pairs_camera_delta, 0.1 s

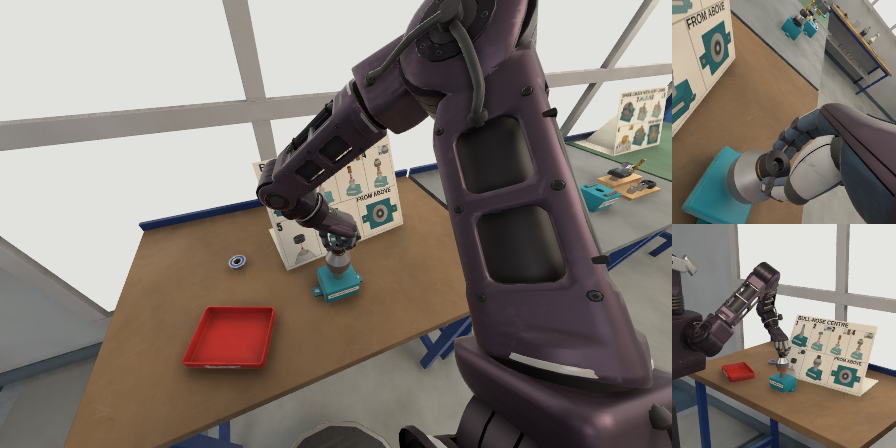R 5 46 492, 0 74 67, 97 -17 18, 26, tips 13 19 105, 20 58 106, 5 58 105, -8 34 55, -18 33 50. Base. Camera 527, 0 -74 -67

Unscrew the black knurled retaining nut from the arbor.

position x=+0 y=+0 z=+0 rotation rx=-0.1 ry=-1.1 rz=-1.0 grip=-15 thumb thumb_x=+0 thumb_y=+8 thumb_z=-2 index index_x=+0 index_y=-4 index_z=-1 middle middle_x=+0 middle_y=-3 middle_z=-1 ring ring_x=+0 ring_y=+0 ring_z=-1 little little_x=+0 little_y=+0 little_z=+0 | base forward=+0 left=+0 turn_left=+0.0
